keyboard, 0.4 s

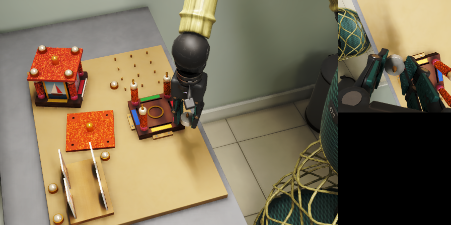R 51 938 788, 0 100 -1, -95 0 31, 35. Camera 1077, 0 76 65, 100 0 0

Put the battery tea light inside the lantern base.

> a49 r40 w50 x5
